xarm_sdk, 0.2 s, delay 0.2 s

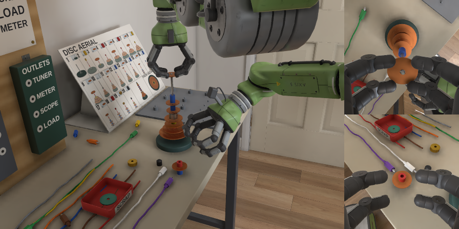R 454 -12 76, 25 79 -56, 95 -30 0, 32, tips 18 -24 131, 18 24 130, -18 24 131, -18 -24 130. L 592 -67 215, 0 0 -100, -56 -83 0, 18, tips 18 18 131, 18 -15 131, -18 -14 131, -18 15 130. Base. Camera -74 488 520, 69 -57 -44, -65 -76 -4
right.set_servo_cartesian([454.2, -12.2, 76.2, 179.6, -56.0, 72.9])
right.set_gripper_position(213)
right.move_thumb(18.3, -23.5, 130.9)
right.move_index(18.4, 24.0, 130.1)
right.move_middle(-18.4, 23.9, 130.6)
right.move_ring(-18.4, -24.0, 130.4)
left.set_servo_cartesian([591.6, -67.2, 214.7, 179.8, 0.0, -34.3])
left.set_gripper_position(119)
left.move_thumb(18.2, 18.4, 130.5)
left.move_index(18.4, -15.2, 131.2)
left.move_middle(-18.4, -14.1, 130.8)
left.move_ring(-18.4, 15.5, 130.3)
base.move(0.0, 0.0, 0.0)

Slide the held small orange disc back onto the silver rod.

right.move_index(18.4, 24.1, 130.1)
right.move_middle(-18.4, 23.8, 130.7)
left.set_servo_cartesian([591.5, -67.2, 192.6, 179.9, -0.1, -34.3])
left.set_gripper_position(17)
left.move_thumb(18.2, 14.8, 128.8)
left.move_index(18.4, -9.3, 128.7)
left.move_middle(-18.4, -8.9, 128.1)
left.move_ring(-18.4, 10.4, 128.1)
base.move(0.1, -0.1, 0.0)
